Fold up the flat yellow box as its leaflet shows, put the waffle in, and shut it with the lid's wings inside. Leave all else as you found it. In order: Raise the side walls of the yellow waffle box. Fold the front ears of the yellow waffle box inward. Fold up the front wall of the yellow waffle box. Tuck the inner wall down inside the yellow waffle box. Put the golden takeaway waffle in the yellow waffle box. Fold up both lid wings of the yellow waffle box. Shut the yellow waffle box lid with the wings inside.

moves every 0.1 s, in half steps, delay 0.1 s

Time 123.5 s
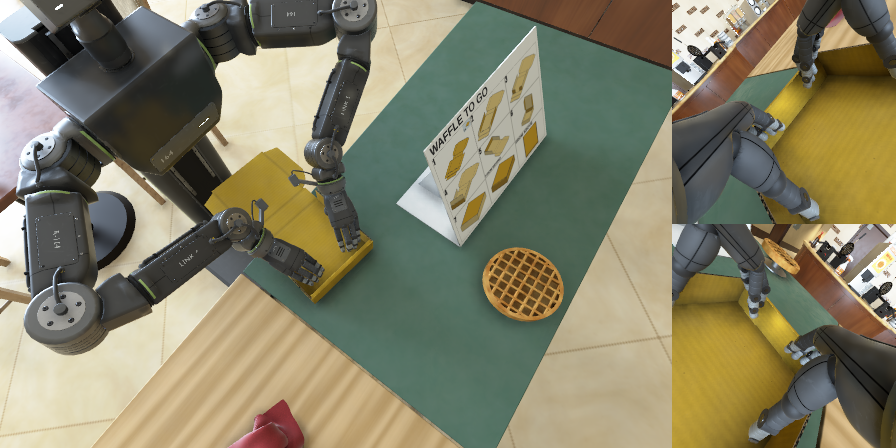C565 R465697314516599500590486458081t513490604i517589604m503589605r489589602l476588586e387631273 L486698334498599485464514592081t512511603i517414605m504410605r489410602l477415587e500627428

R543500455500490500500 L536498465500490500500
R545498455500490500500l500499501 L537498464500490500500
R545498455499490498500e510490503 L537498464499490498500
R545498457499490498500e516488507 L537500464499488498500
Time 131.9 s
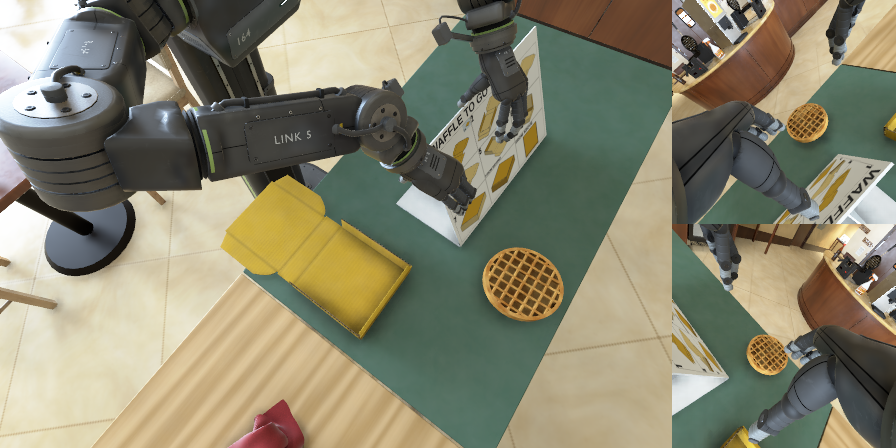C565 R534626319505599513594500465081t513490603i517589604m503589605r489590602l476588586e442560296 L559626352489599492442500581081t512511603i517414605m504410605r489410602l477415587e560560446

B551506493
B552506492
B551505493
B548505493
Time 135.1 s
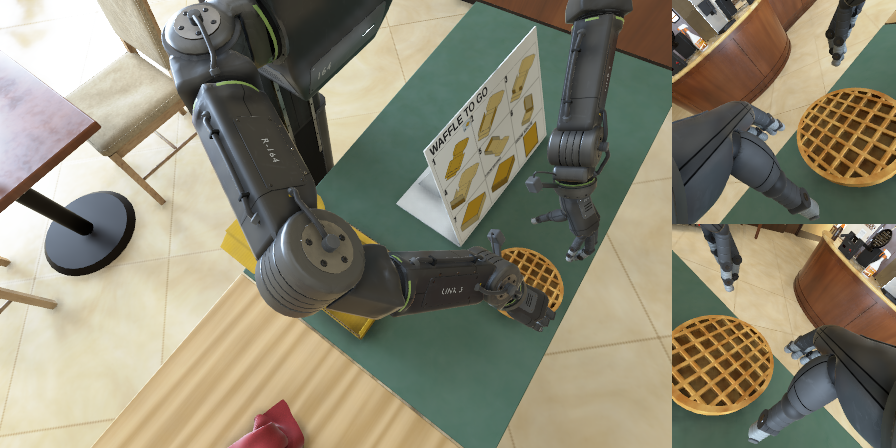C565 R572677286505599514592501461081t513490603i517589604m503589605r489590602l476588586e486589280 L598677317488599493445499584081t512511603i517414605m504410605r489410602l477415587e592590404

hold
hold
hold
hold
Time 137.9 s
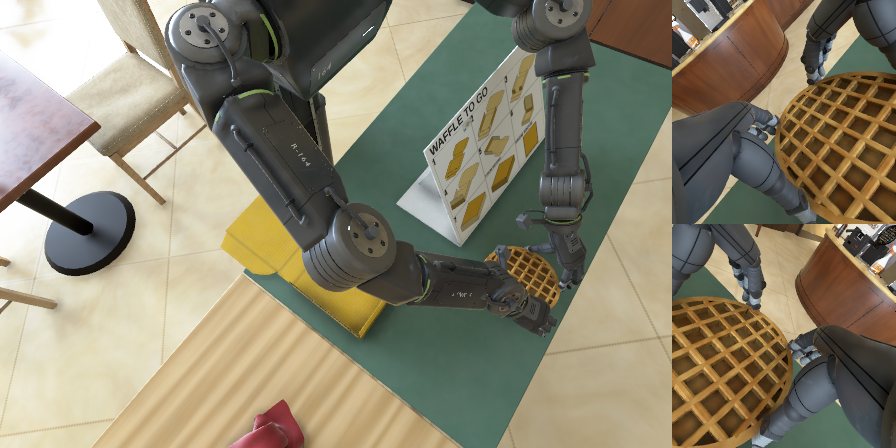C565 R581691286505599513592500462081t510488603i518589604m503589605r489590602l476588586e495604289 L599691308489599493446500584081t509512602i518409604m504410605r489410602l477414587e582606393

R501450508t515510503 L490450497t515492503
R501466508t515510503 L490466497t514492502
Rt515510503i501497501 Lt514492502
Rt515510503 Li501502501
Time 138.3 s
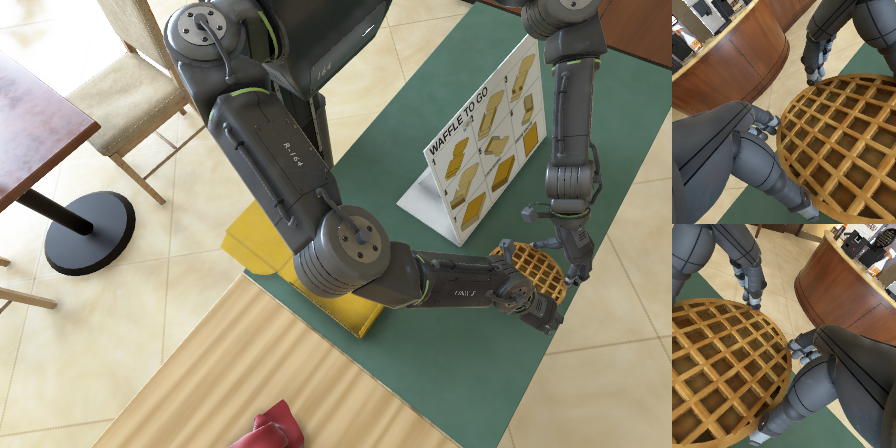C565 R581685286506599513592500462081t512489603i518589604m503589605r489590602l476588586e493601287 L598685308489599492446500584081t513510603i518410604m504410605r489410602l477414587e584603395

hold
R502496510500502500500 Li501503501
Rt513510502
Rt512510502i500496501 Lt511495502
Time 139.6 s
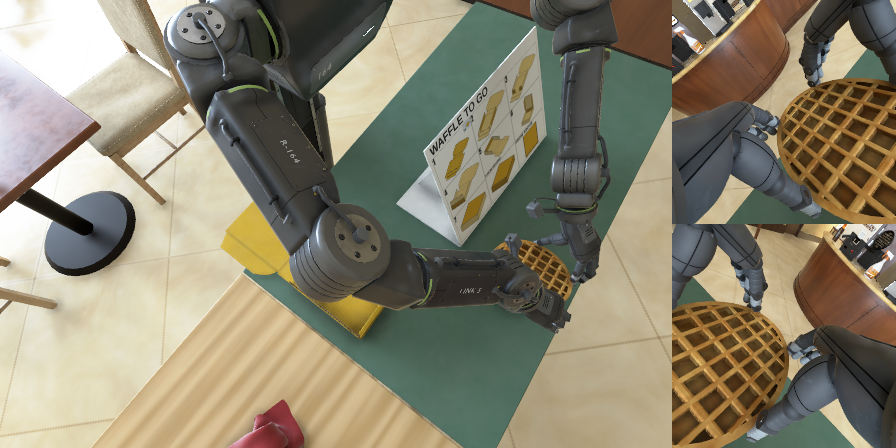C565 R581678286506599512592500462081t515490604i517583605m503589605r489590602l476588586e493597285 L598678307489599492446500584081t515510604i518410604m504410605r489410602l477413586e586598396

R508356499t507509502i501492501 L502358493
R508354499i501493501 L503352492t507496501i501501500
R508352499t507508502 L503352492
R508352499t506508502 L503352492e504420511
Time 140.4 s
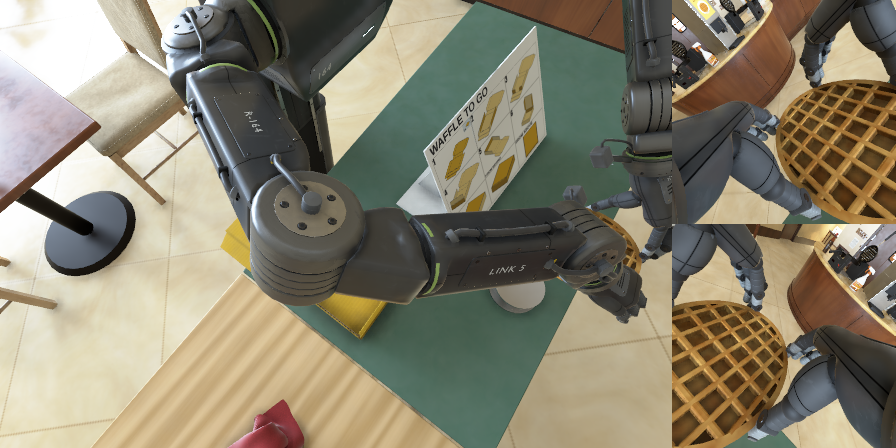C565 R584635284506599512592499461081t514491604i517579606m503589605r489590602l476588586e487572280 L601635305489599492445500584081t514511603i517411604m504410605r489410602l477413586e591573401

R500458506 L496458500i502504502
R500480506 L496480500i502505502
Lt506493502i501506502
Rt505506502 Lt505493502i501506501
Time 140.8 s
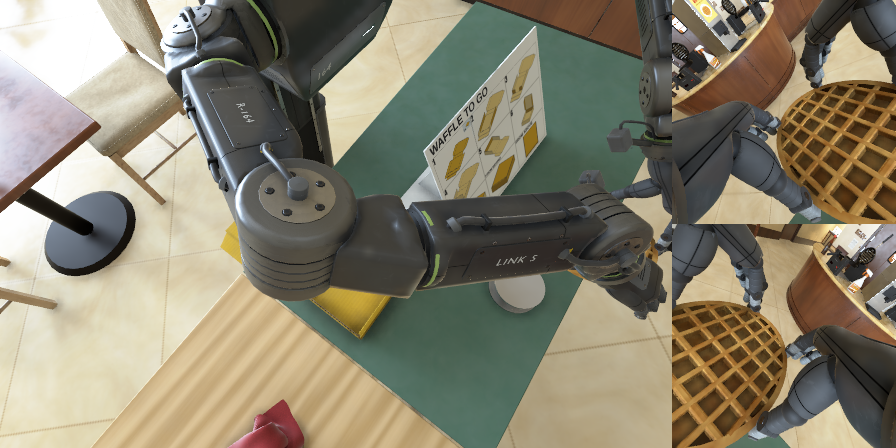C565 R584628284505599513592500461079t514492604i517578606m503589605r489590602l476588586e486567280 L601628305488599492445500584081t514512603i517412605m504410605r489410602l477413586e591569402

Lt505492502
Rt504504501
Rt504503500i501497501 Lt505491502
Rt504502500 Li502505502 B496499500
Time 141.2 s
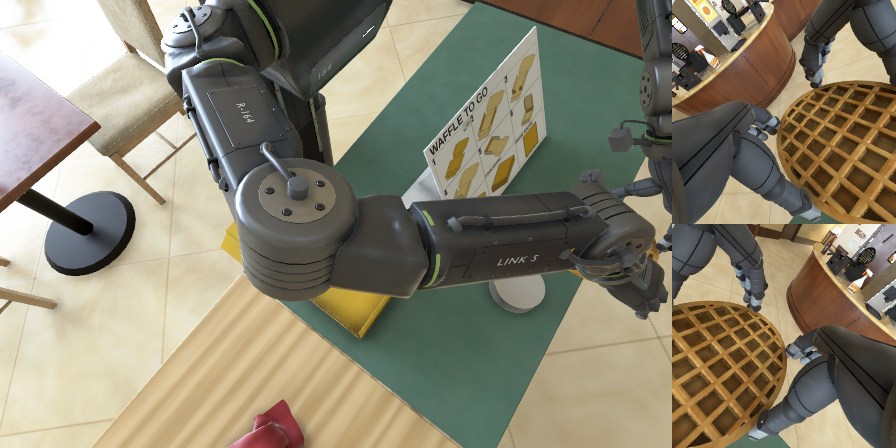C565 R584628284505599513592500461080t514491603i517578607m503589605r489590602l476588586e486567280 L601628305488599492445500584081t514512603i517414605m504410605r489410602l477413586e591569402

Li502506502 B485498502
Ri502498500 Lt504491503i501507502 B470496503
Rt504502500i502499500 Lt504493502i501507502 B456494505
Lt504494502 B446492506
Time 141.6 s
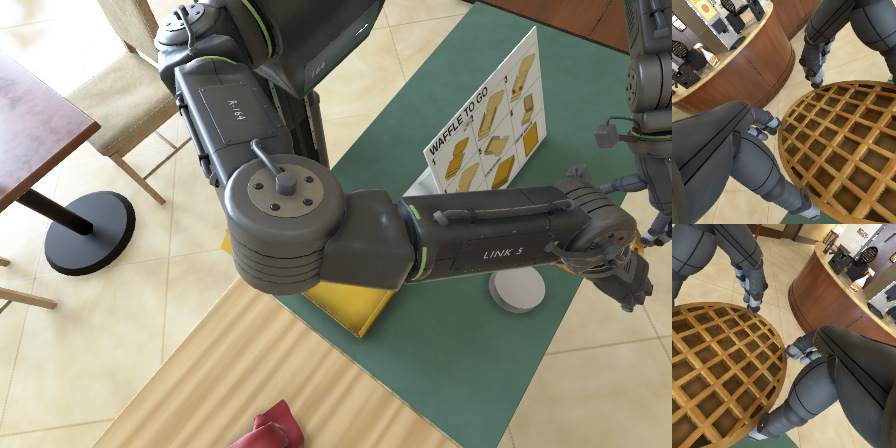C565 R579629288505599513592501462080t513491603i517578607m503589605r489590602l476588586e481567283 L596629309488599493445499583081t513511603i518416605m504410605r489410602l477413586e586568406

Ri502500500 Lt504494501i501506501 B440492507
Rt505502500 Lt504495501 B438492506
Ri502500500 B440492506
Rt504502500i501500500 Lt504496501 B447492506
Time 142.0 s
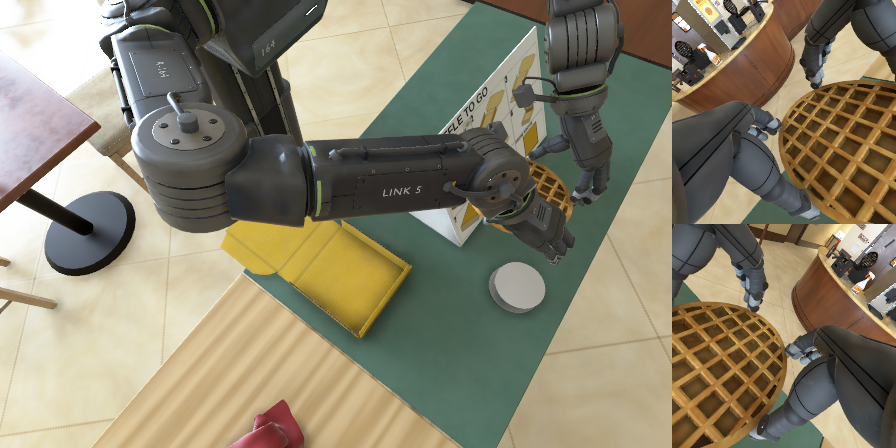C565 R555627306505599513593500463080t513492603i518579606m503589605r489590602l476588586e459567299 L572627327489599492443500582081t513510603i517417606m504410605r489410602l477413586e560569424

Lt504497500 B458494505
B472496503
L500502496i502505501 B486498501
Ri501500500 B494495501
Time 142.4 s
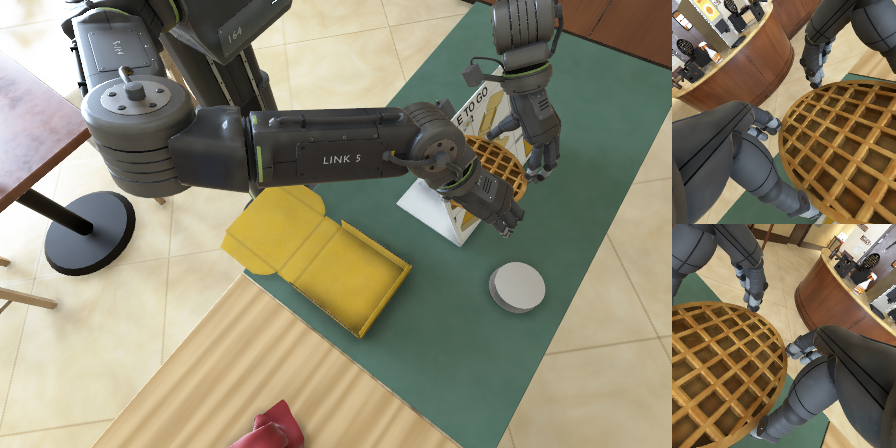C565 R545627314505599513593500464079t513492603i517579606m503589605r489590602l476588586e449568306 L561627335489599492442500582081t513510602i517418606m504410605r489410602l477413586e549569431

Lt505497501 B492487501
Li501506502 B485475502
Lt506497501 B477465502
Li501505501 B471456502
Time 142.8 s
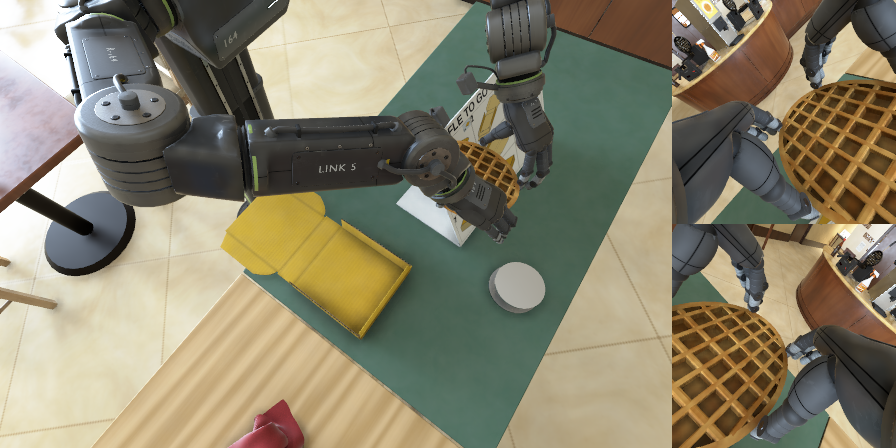C565 R542629311504599513594501465080t513492603i517580606m503589605r489590602l476588586e444567304 L558629333488599492442500581081t513511602i517418606m504410605r489410602l477413586e544569430

Rt505501500 B467450502
Li502503500 B465445503
Li502502500 B463443503
Lt505496500i502501500 B463443504
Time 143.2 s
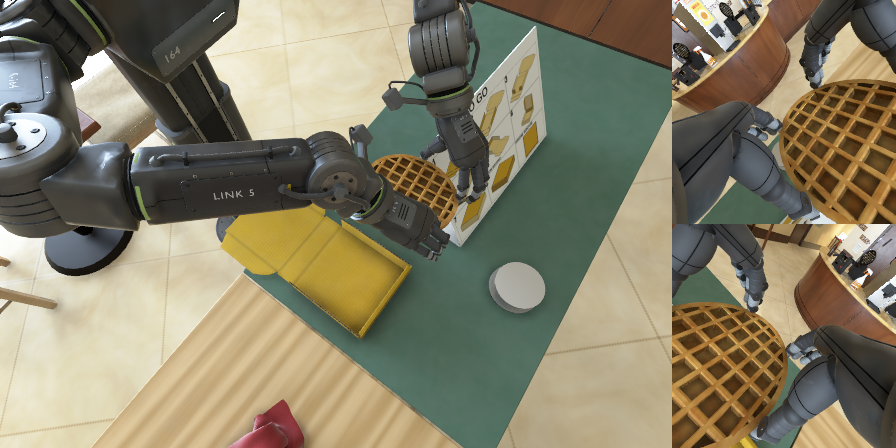C565 R516628304505599513594500465080t512492602i517580606m503589605r489590602l476588586e422567296 L532628325489599492441500581081t513511602i518419606m504410605r489410602l477413586e521569423

B465445503
B468450503
Lt504497501i501503501 B472457502
Li501504501 B477466502
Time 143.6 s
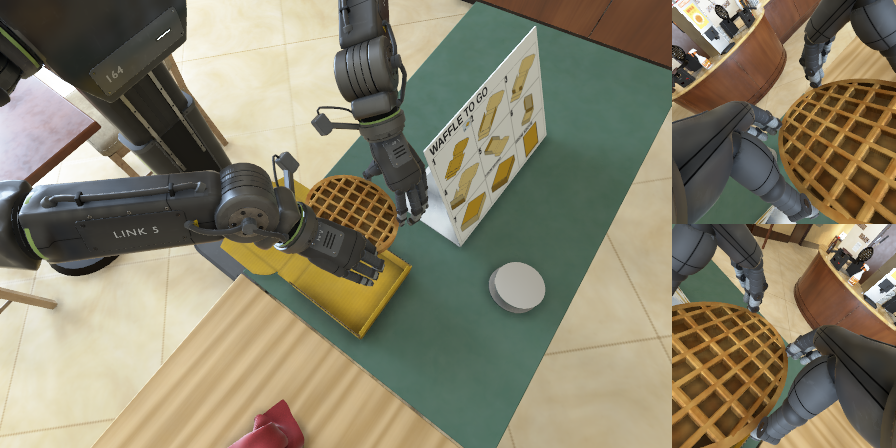C565 R492628295505599513594500466080t512492602i517579606m503589605r489590602l476588586e398567287 L508628317489599492441500581081t513510602i518418606m504410605r489410602l477413586e496569415

Ri502499501 Lt503497501 B484475501
Lt504496501 B491486501
Ri502500500
hold
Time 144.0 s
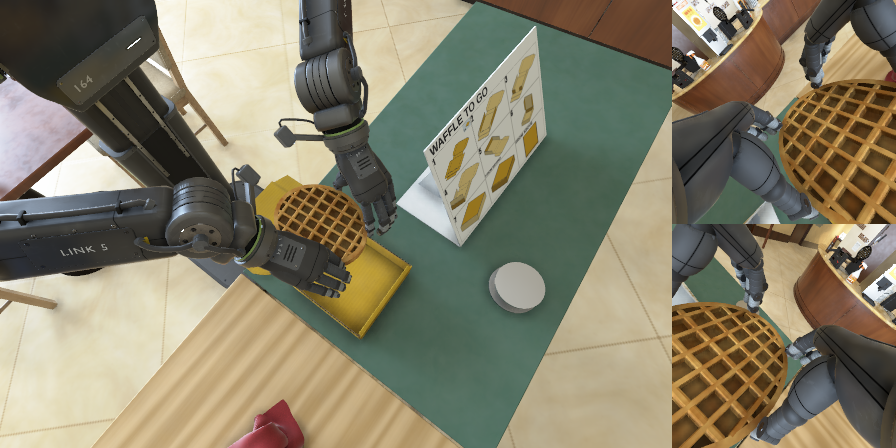C565 R483628292505599513594500467080t512492602i517580607m503589605r489590602l476588586e386568283 L499628314489599492440500580081t512510602i518418606m504410605r489410602l477413586e484569411

Ri502501499
hold
hold
Li501504501
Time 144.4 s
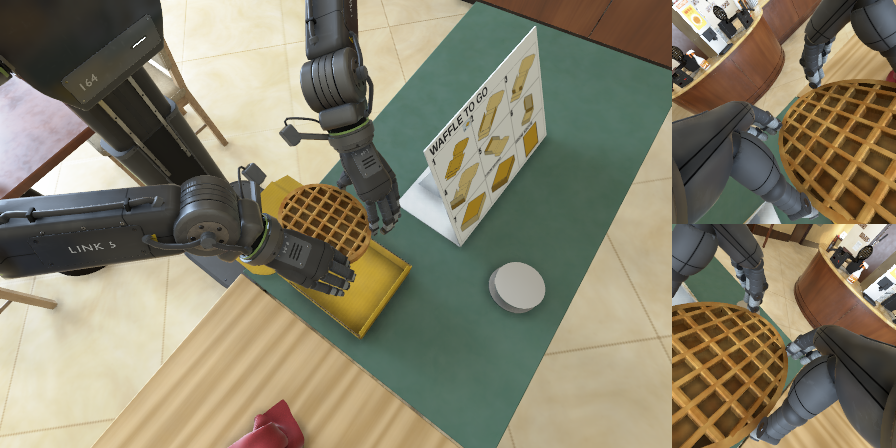C565 R484628293504599513594500467081t512491602i518581606m503589605r489590602l476588586e386567283 L500628314489599492440500580081t512510602i518418606m504410605r489410602l477413586e484569411

hold
Rt504502501i501498501
hold
Ri501497501
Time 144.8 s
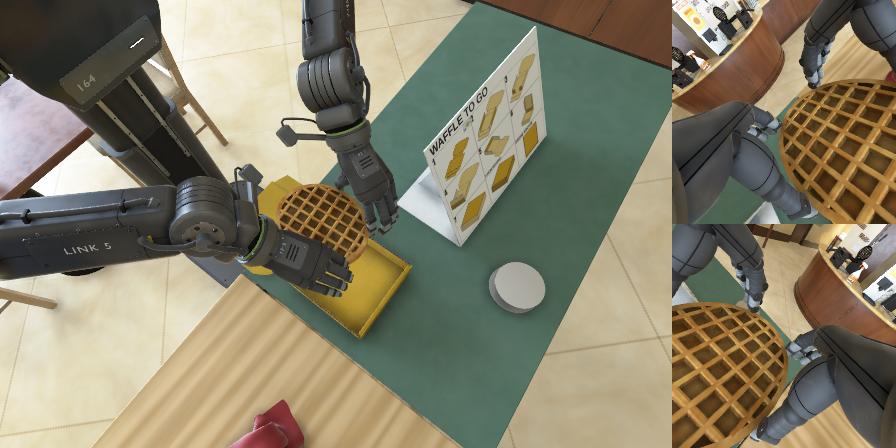C565 R483628292505599513594500467081t512491602i518582606m503589605r489590602l476588586e386567283 L499628314489599492441500580081t512510602i518418606m504410605r489410602l477413586e484569411

hold
Li500503501
Ri500497500
hold
Li501503500
hold
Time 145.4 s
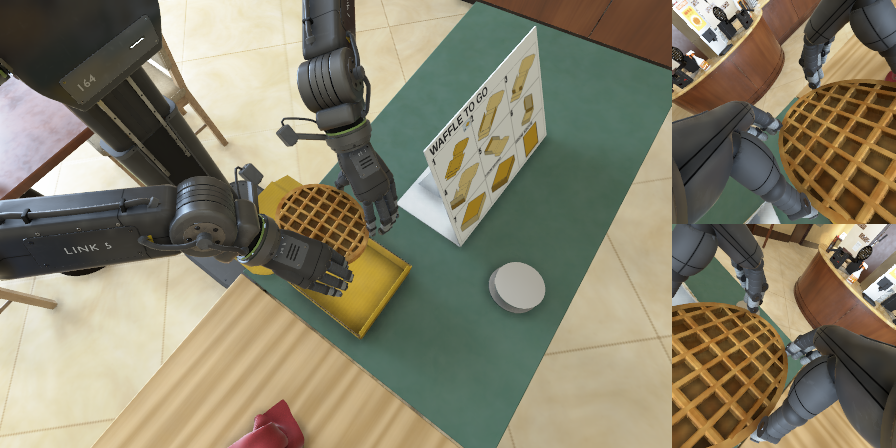C565 R483628293505599513594500467081t512491603i518581606m503589605r489590602l476588586e386567283 L499628314489599492441500580081t512510602i517417606m504410605r489410602l477413586e484569411

R500502504i501497501 L496502500i501502500
R500512504e505518502 L496512500i501501500e498518494
R500524504i501496501e505532502 L496524500e498530494
R500540504e505546502 L496540500i501502501e498546494
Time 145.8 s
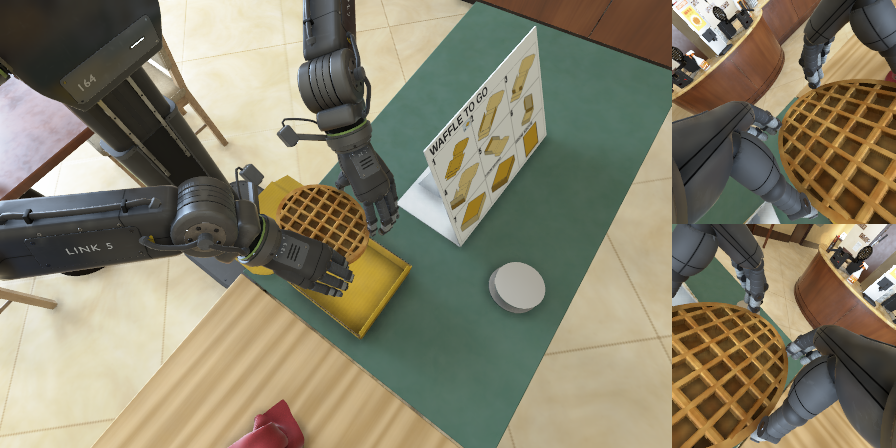C565 R483629293505599513594500467081t512491603i518581606m503589605r489590602l476588586e386568283 L499629314489599492441500580081t512509602i517417606m504410605r489410602l477413586e484569411

R500552504e505554502 L496552500i500503501e498556494
R500564504t504503501i500496501e508564503 L496564500e500564494
R498562507e508564503 L494562500e500564494
R498562507i500496501e507564502 L494562500i501504501e498564494
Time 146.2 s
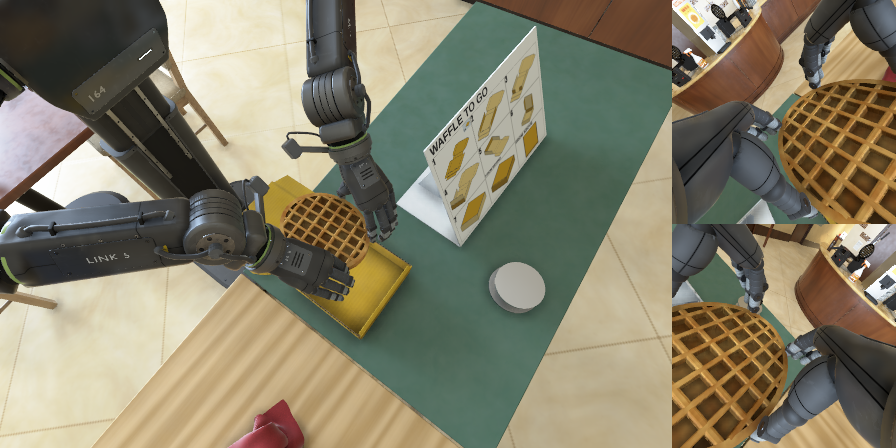C565 R484638292505599513594500467081t512491603i517580606m503589605r489590602l476588586e386578283 L499638314489599492441500580081t512509602i517417606m504410605r489410602l477413586e484579411

R498558507t505503500e505560502 L494558500e498560494
R498554505e505560502 L496554501e498558494
R500556504i501497500e506562504 L496556501e498562494
R500558504e506564504 L496556500i501503500e498564494
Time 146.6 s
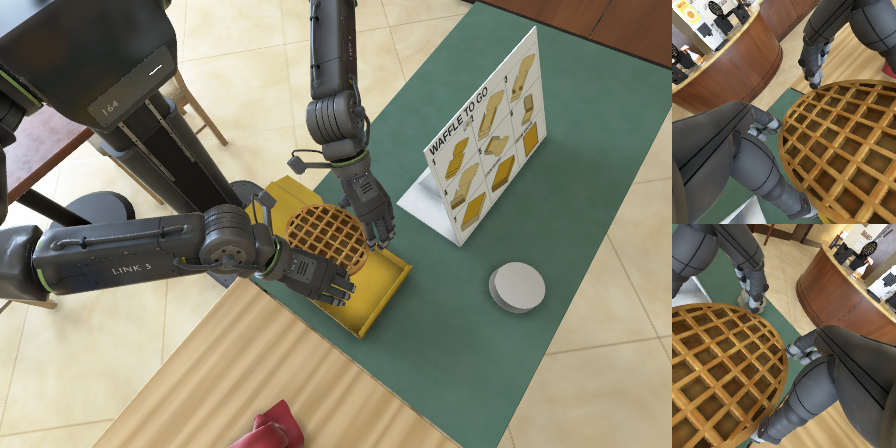C565 R483646293505599513594500467081t511491602i517580607m503589605r489590602l476588586e386585283 L499647314489599492441500580081t512509602i517417606m504410605r489410602l477413586e484586411

R500558504i501498500e506564504 L496558500e498566494
R500560504e505566502 L496562500e498566494
R500560504i501497501e505564502 L496560500i501503501e498566494
R498558505e505564502 L496558500i501504501e498564494
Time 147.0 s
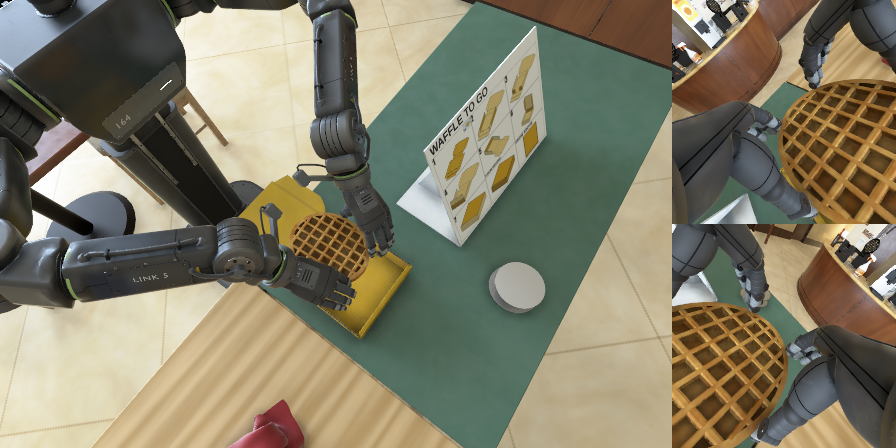C565 R484657293505599513594500467081t512491602i517580606m503589605r489590602l476588586e386597283 L499657314489599492441500580081t512509602i517418605m504410605r489410602l477413586e484599411

R498558505e505564502 L496556500e498564494
R498558505e505564502 L496560500e498564494
R500560504e505566502 L496560500e498564494
R500560504i501497501e505564502 L496560500i501504501e498564494
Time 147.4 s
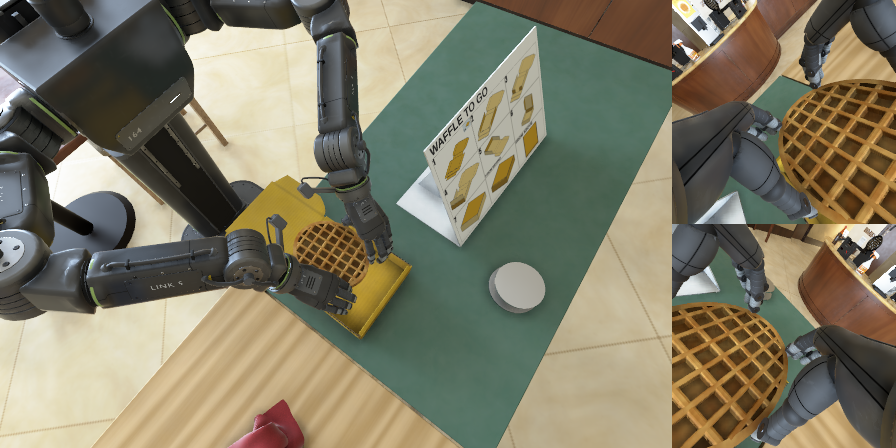C565 R483667293505599513594500467081t512491602i517580606m503589605r489590602l476588586e386607283 L499667314489599492441500580081t512509602i517418606m504410605r489410602l477413586e484608410

R500556504i501498500e505562502 L496556500e499562496
R500550504e505558502 L494548500i501505501e499558496
R500538504i501498500e503550503 L494538500e499550496
R500524504 L494524500e499536496
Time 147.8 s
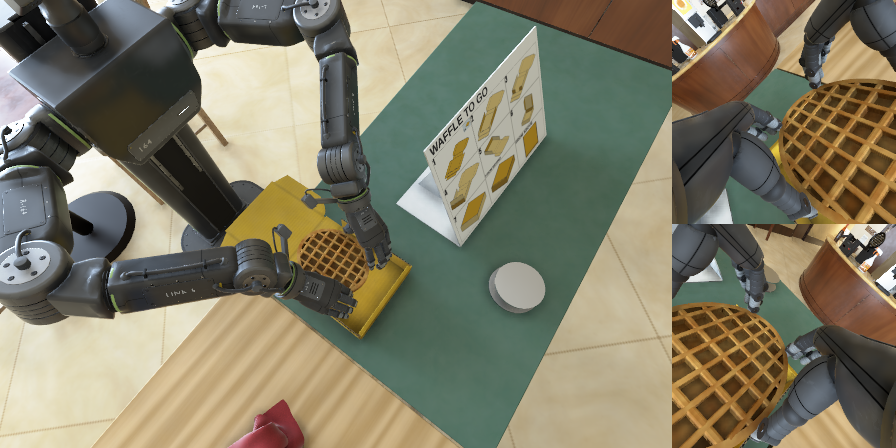C565 R483676293505599513594500467081t512491602i517580606m503589605r489590602l476588586e386616283 L499676314489599492441500580081t512509602i518418606m504410605r489410602l477413586e484617411

hold
hold
hold
hold
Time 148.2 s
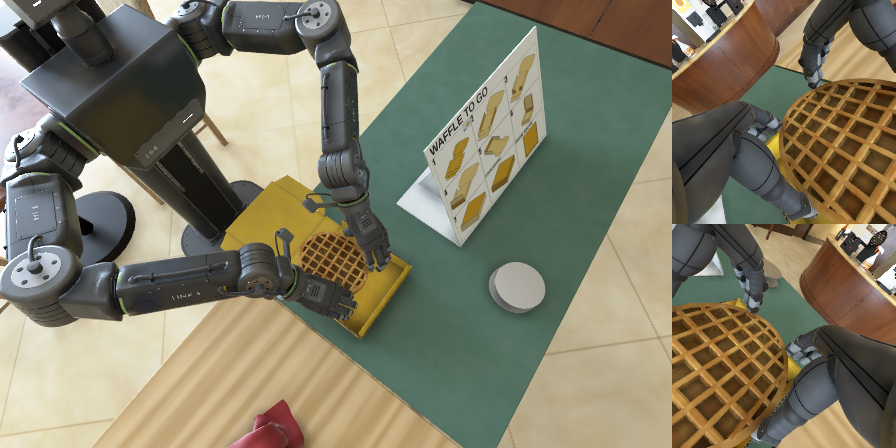C565 R483678292505599513594500467081t512491602i518581606m503589605r489590602l476588586e386618283 L499679314489599492441500580081t512509602i518419606m504410605r489410602l477413586e484620411

Li500505501
Ri501497501
hold
hold
Li501505501
hold
hold
Ri500498500
hold
Ri500499500
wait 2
R508510505 L506510500i501504501
R517524506500502500500i501498501 L515524501500502500500
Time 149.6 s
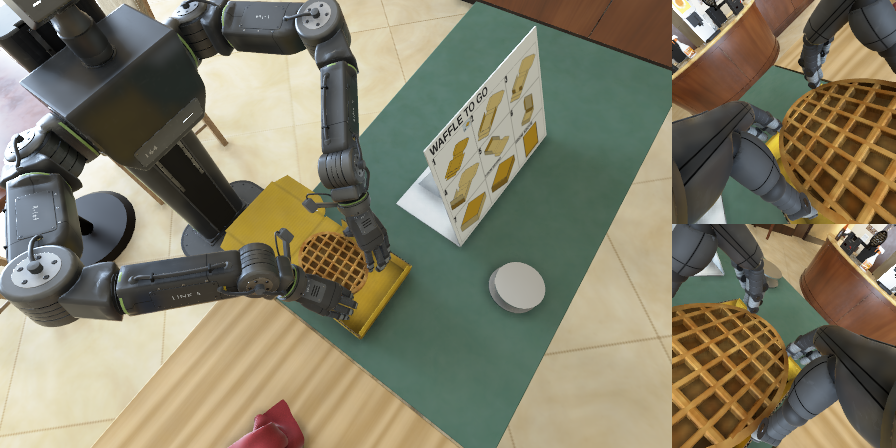C565 R484679293505599513594500467081t512491602i517581606m503589605r489590602l476588586e386618283 L499679314489599492441500580081t512509602i517419606m504410605r489410602l477413586e484620411

R524536506500504500500 L523536499
R528542506 L526542501500504500500
R526544505500504500500i501497500 L525542499
R524544506i501498500 L522544500i501504501
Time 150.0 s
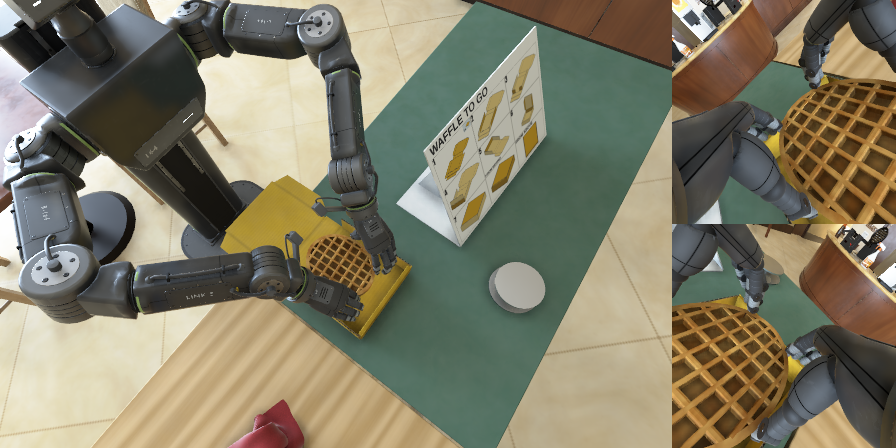C565 R488685293504599513594500465081t512491602i517581606m503589605r489590602l476588586e391622285 L504685314489599492442500582081t512509602i518419606m504410605r489410602l477413586e484625410

R515550505i501499500 L513548499500502500500i501503500
R508556505 L504556500
R502562506499502498500e518532512 L500562500e493536481
R500564504 L497562499e493530481
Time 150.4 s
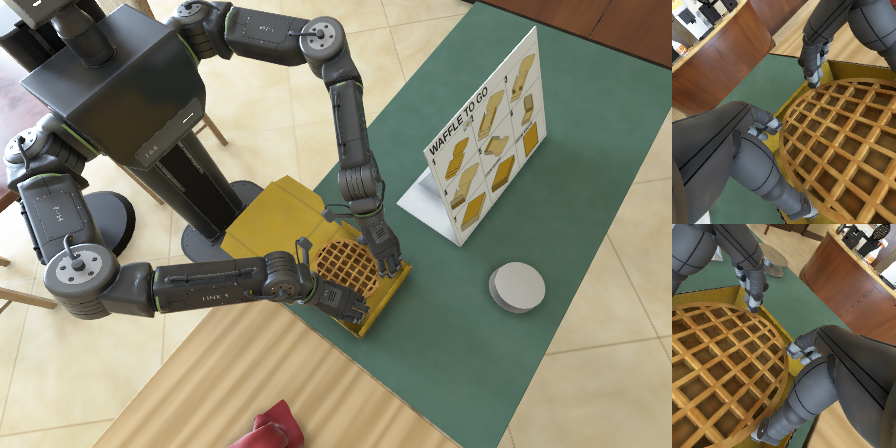C565 R490694293504599513594500465081t512491602i517582606m503589605r489590602l476588586e394628287 L506694314488599493443499582081t512509602i518419606m504410605r489410602l477413586e484630408

R500556504 L496556500i500504501e493532483
R500544504 L494544500e494524485
R498528505 L494528500i500505501e495520493
Li501504501e496510491
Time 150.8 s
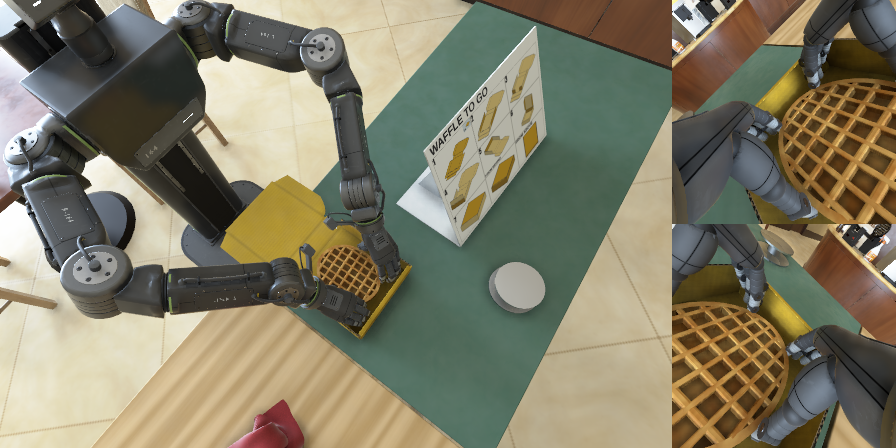C565 R490701293505599513593500464081t511491602i518582606m503589605r489590602l476588586e395630287 L506701314488599493443499582081t512509602i517419606m504410605r489410602l477413586e483633407

hold
Li501504501
hold
hold
Li501504501
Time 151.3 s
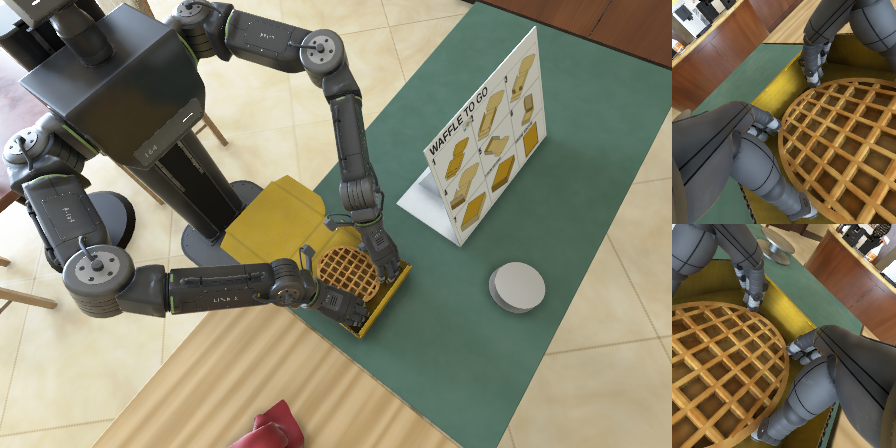C565 R490702293505599513593500464081t512492602i518582606m503589605r489590602l476588586e395631288 L506702314489599492443500582081t512509602i517419606m504410605r489410602l477413586e483634407

R499500503500496500500 L496500501500504500500
R493498498500488500500i500498500 L500500506500512500500
R489498494500480500500 L502500512500520500500
R486498492501476502500 L504500516500524500500
R486490492501478502500i500498501 L504488516500524500500i501502500
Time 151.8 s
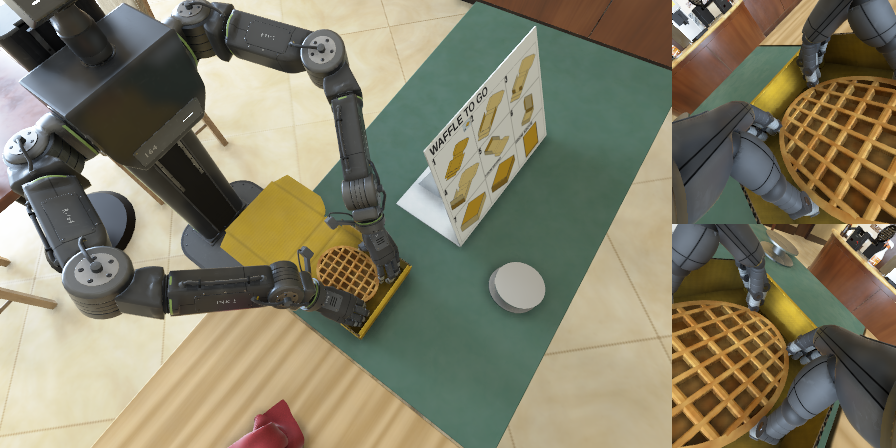C565 R489702292504599513596500471080t515493602i518581606m503589605r489590602l476588586e394632287 L506703315488599493449500586079t515508603i518421607m504410605r489410602l477413586e483635408

R490470495500484500500t498499501i500505499 L502468510t498501501i500496499
R493442498t497497501i500507498 L500440506t497503501i500490498
R496412501t497497501i500507498 L497412503t497503500i500490498
R496408501 L497408503
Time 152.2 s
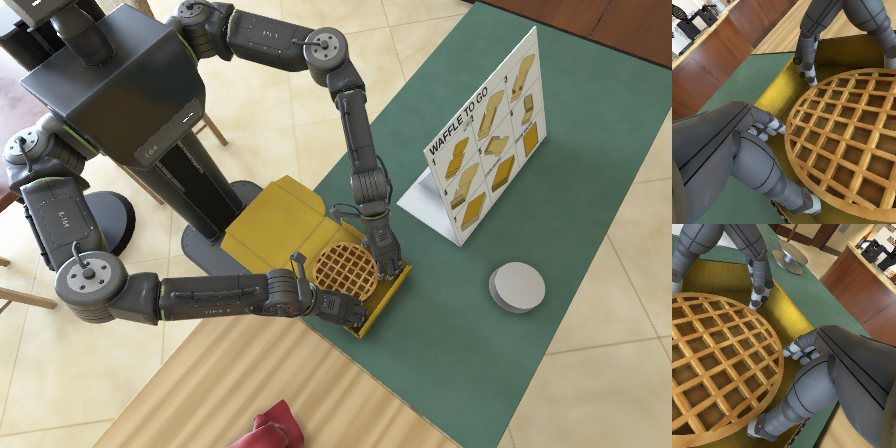C565 R488697291503599513598500479081t514491603i518585605m503589605r489590602l476588586e392630285 L507697316488599494456500590081t514510604i518415606m504410605r489410602l477413586e484633411

R497434503t499500500i500502500 L497434503
hold
R498488501 L498488501
Li499499500
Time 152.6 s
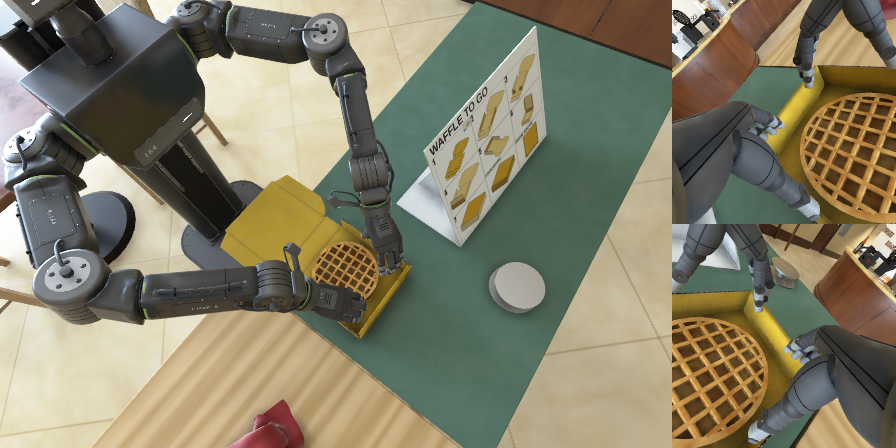C565 R488688292503599513598500479081t513490603i518589604m503589605r489590602l476588586e390626284 L507687317488599494456500590081t513510603i518412605m504410605r489410602l477413586e485629412

hold
hold
Lm500504500
Li498499499m500522497r500515501l500504502
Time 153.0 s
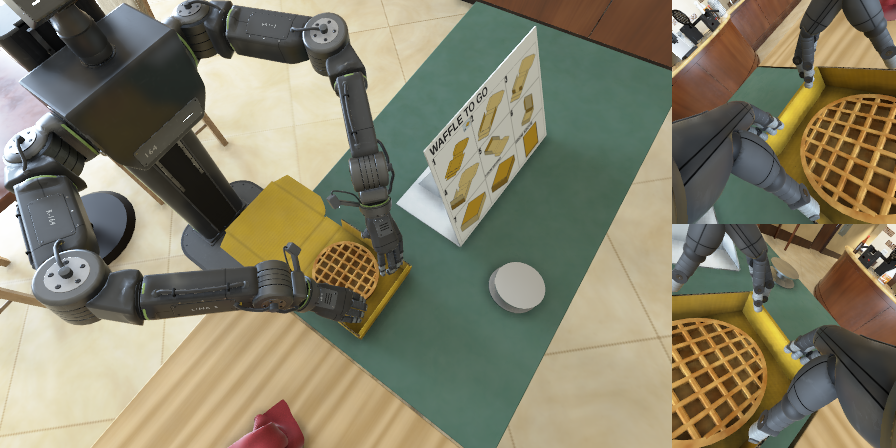C565 R488687291503599513598500479081t513490603i518588604m503589605r489590602l476588586e390626284 L507687316488599494456500590081t513510603i517412605m504410605r489410602l477413586e485629412

Li497499499m500543482r501541491l502525505
Li496499499m501547462r502554467l505549490
Li497497499m502531464r502539457l506549467
Lr502517464l503528460
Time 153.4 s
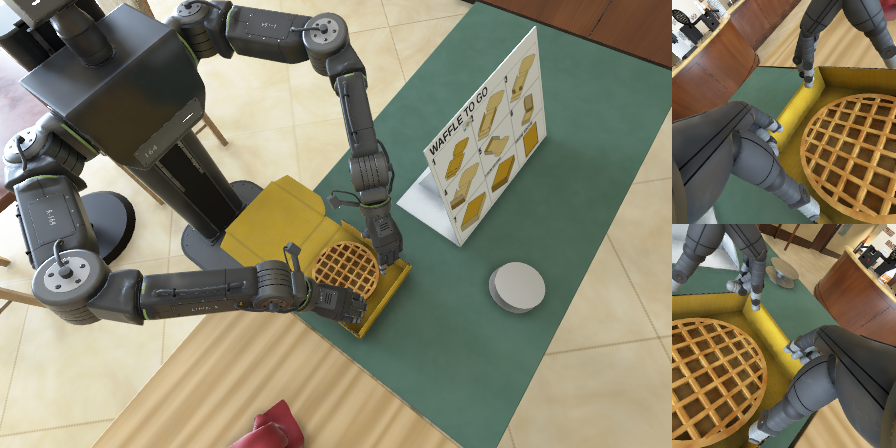C565 R488687291503599513598500479081t513490603i518588604m503589605r489590602l476588586e390626284 L507687316488599494456500590060t513510603i513414605m505461573r491464575l481461579e485629412

Lr501503483l501507472
Lm500501495r500500496l500500491
Lm500500496r500500496l501500496
Rm500498500
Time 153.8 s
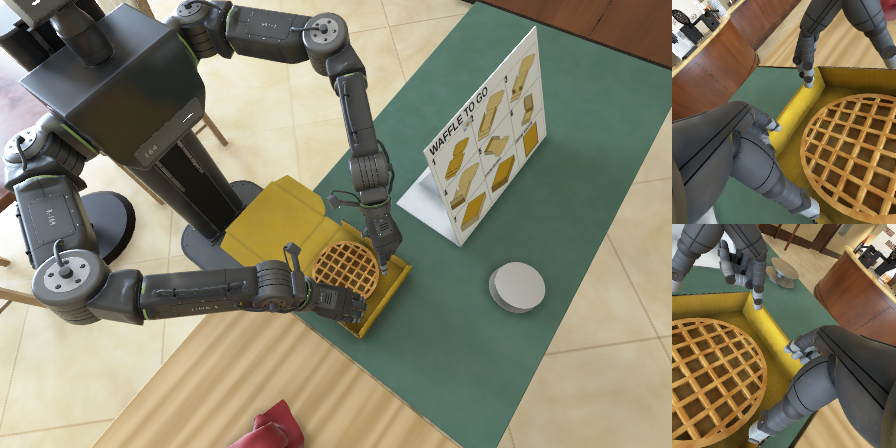C565 R488687291503599513598500479081t513490603i518588604m503589605r489590602l476588586e390626284 L507687317488599494456500590060t513510603i513412604m505464564r492467558l482468552e485629412

Ri498500500m500482499r500492501l500498501 Lr500500498l500500499
Ri497501500m500463488r500468496l501482506 Lr500500499l500500499
Rt500499500i496501500m501453469r501447475l505455497
Rm502465463r502455458l506447474
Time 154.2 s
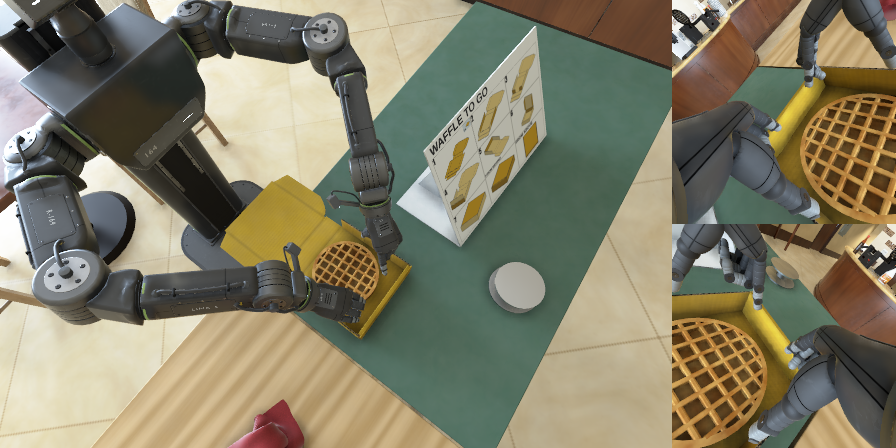C565 R488687291503599513598500479073t513490603i515588604m503562600r489570602l477578590e390626284 L507687316488599494456500590060t513510603i513412604m505463563r492467556l482468550e485629412

Rm502483472r502476458l505464462
Ri499501500l502487468
Rm500499494l500501486
Rm500500496r500500498l500500496
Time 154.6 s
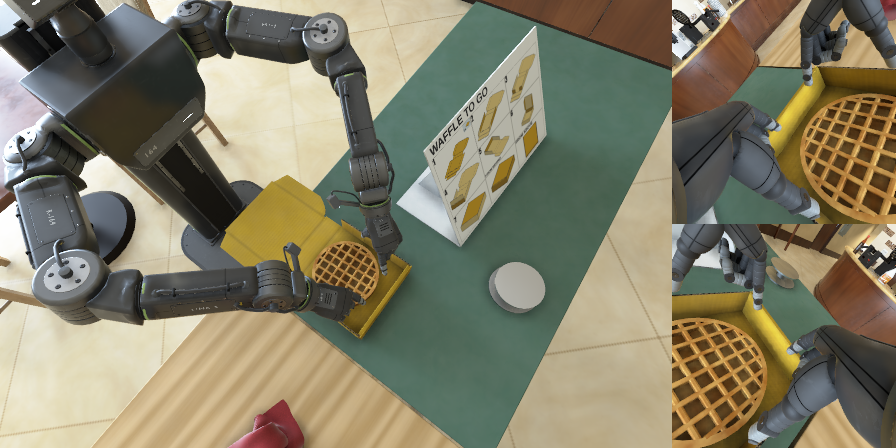C565 R488687291503599513598500479061t513489603i513589604m505536565r492534556l482532553e390626284 L507687316488599494456500590060t513510603i513412604m505463563r492467555l482468550e485629412

Rr500500499l500500498
R490498506500498500500t500508501i500492501l500500497 L490498508499502498500t500492501i500503501e500496506
R457492527499490496500t500511499i500486495e467482483 L464492535497510497500t500489498i500508500e510484543
R420490548495480493500t500514493i500484490e436472467 L434490568493520492500t500486492i500512494e517476583
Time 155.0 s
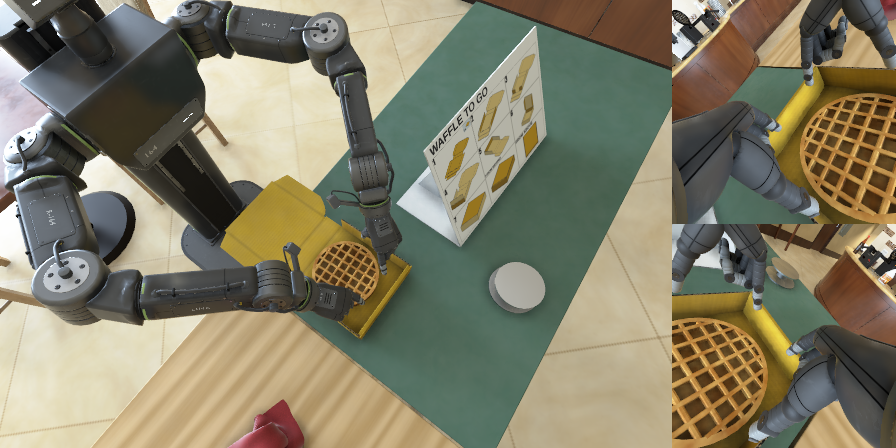C565 R487687292503599513598500480055t513493604i513585605m505537563r492534555l482532551e390626284 L506688317488599494457500590056t513507604i513413605m505463563r492467555l482468550e485629412

R389494563492472490500t500513488i500488487e411472458 L413492596490528491500t500487487i500512490e519476609
R373502566491468488500t500510492i499497497e397488456 L404502611489532489500i500510488
R368512564491466488500t500505498i500497499m500500498r500500499l500500499e392500460 L404512617490534491500t500492499i501509498m500500499r500499499
R367520560493466488500t500501497i500499498m500500499r499500500l501500500e390512466 L408520617492534490500t499500499i500500498m501500500r500499500
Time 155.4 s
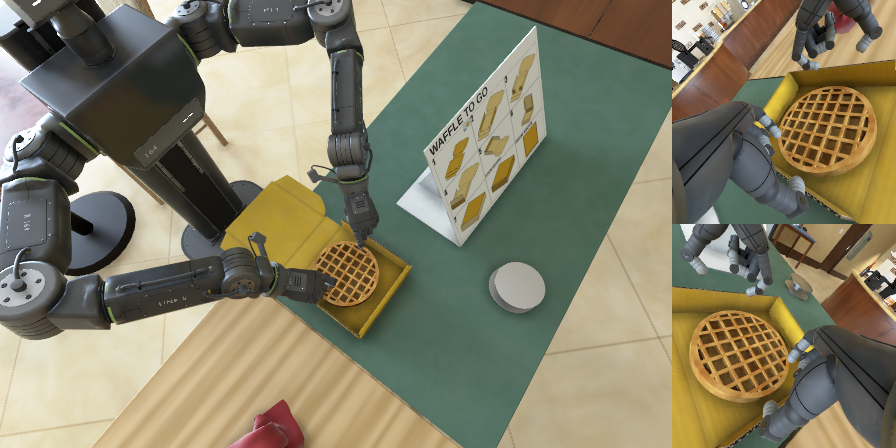C565 R471687300507599509600493494032t513509594i513571595m505537563r492534555l482533550e378622278 L494687331493599490470507595032t513491592i513429595m505463562r492467555l482468550e487625427

R367524560494466490500t500499499i501499499e390520472 L408524617492534490500t500497499i500502499m500500499
R365528561494466490500t500502499i500498500m500500499r500500499l500500499e391528478 L409526619492534490500t500487495i501513495m500500498r500500499l500499499
R365528561492466490500t500500497i500500498m500500501r500500501l500500501e391530485 L407526620492534490500t500502499i500500497m499500500r500501500l500500501
R364528559491466488500t500501499i500499499r501500500l500501500e392528493 L409526619490534491500t500498499i500503498l500499500
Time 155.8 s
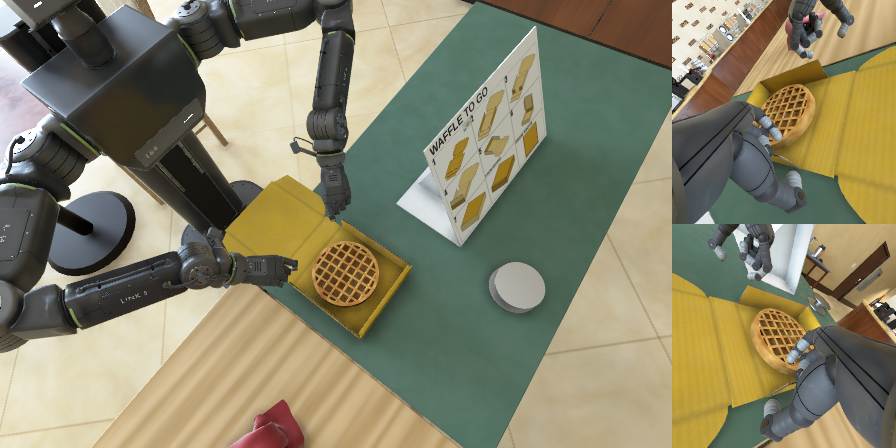C565 R451691309513599506598487512030t513510594i513568594m505537561r491534555l482533549e360625273 L481691349497599486488513598021t513484591i513437593m505463561r492466555l482467549e487627446

R366526559491466488500t500504499i500497499m500500499r500500499l500501499 L408526617492534490500t500507500i499492499m500500502r500500501l500500501
R376524557492468490500t499500500i500501500m500500501r500499500l501500500 L414522609492532490500
R412516543495476493500t500502499i500498499m500500499r500500499 L436516579
R450508526t500498499i500502499m500500501r500500501l500500501 L463508542497512497500i500499500
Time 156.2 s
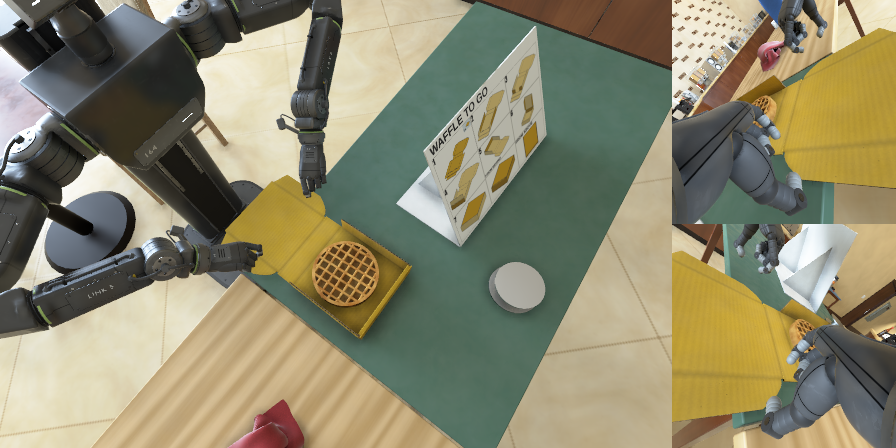C565 R429695318519598504593481531028t513511592i513567592m505536562r492533555l483533550e339630272 L466695368501598481508519598029t513489591i513431591m505463563r492466556l482467550e480631468

hold
L497502503
hold
hold
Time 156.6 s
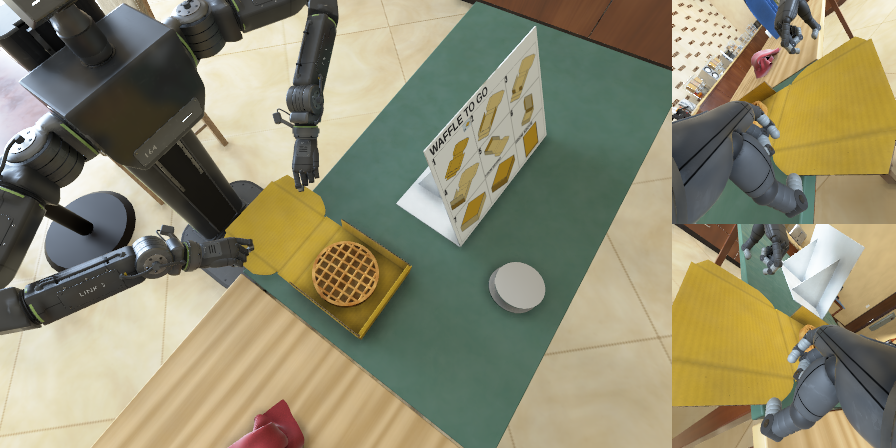C565 R427695319519598504592481534030t513510591i513568592m505537562r492534555l482533550e337631273 L464695370500598481510519598030t513490591i513431591m505463563r492466556l482467550e479632470

Li501501501m500502500r500502500l501502500
Li505507504m500503504r500502506l501501505
Lm499497509r499498510l500498508
Li503507504m499496511r499497510l499498509
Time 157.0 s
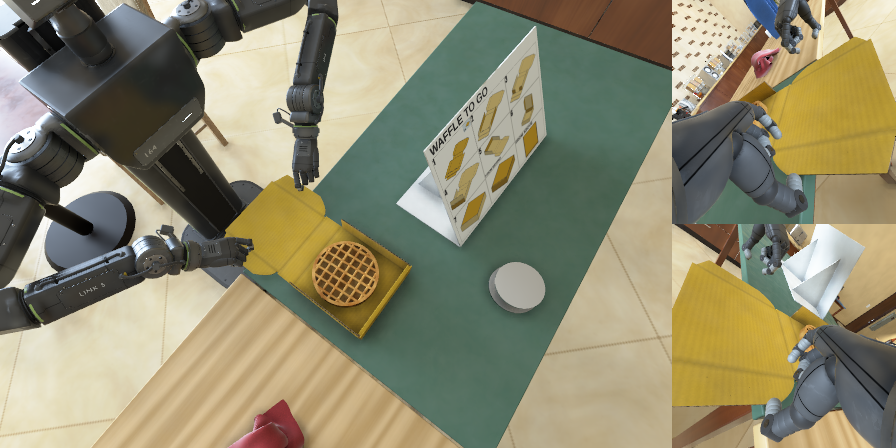C565 R427695319519598504592481534030t513510591i513569592m505537562r492534555l482533550e337631273 L464695370500598481510519598027t513490591i516434594m505466565r492468559l483469553e479632470

L498498501i501508503m499494511r499496510l498497509
Li500506503m500493510r499495510l498496509
Li500502503m500492510r499494510l499495508
Li500498503m500491510r500492510l500493508
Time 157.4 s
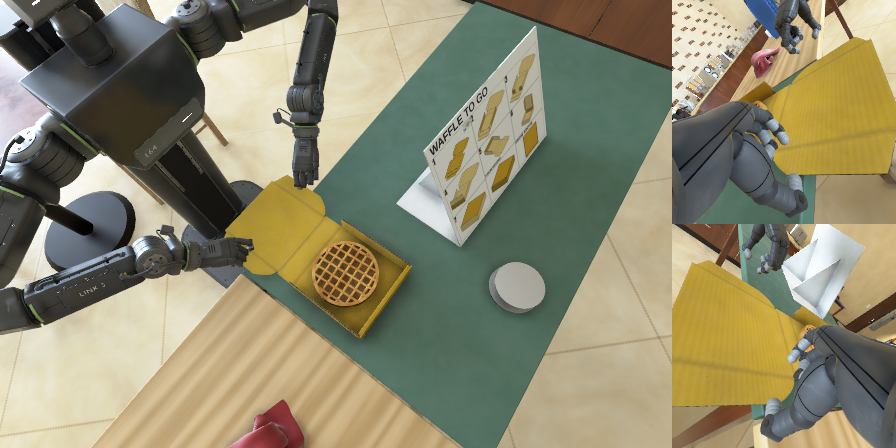C565 R427695319519598504592481534030t513510591i513569592m505537562r492534555l482533550e337631273 L464695370500598481510519598027t513490591i518443598m504458579r490463572l480465564e479632470

Li500496503m500490509r500491509l500492507
Li500496503m500488508r500490509l500492507
Li500496503m500487507r500489508l500491506
Li500495503m500486506r500488507l500493505
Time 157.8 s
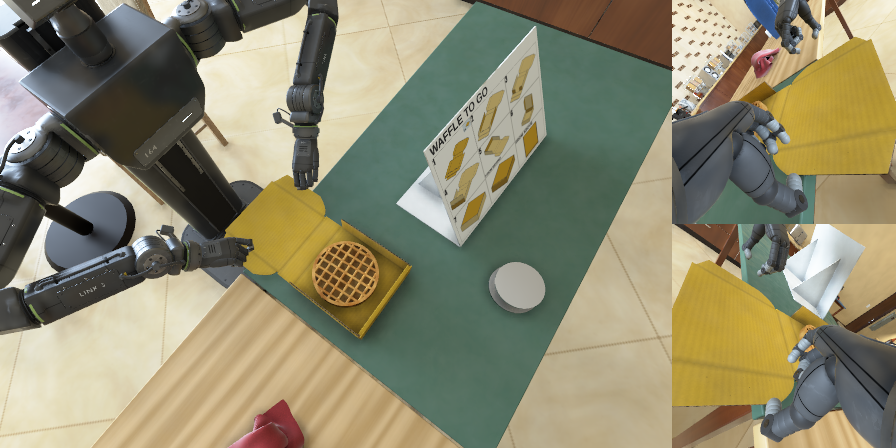C565 R427695319519598504592481534030t513510591i513569592m505537562r492534555l482533550e337631273 L464695370500598481510519598035t513490591i518438602m504445590r490452584l480455573e479632470

Li500495502m500486505r500488506l500494505
Li500494502m500489504r500490505l500496504
Li500494502m500492504r500493504l500497504
Ri502498502m500499501r500500502l501500502 Li500494501m500494503r500495504l500497503
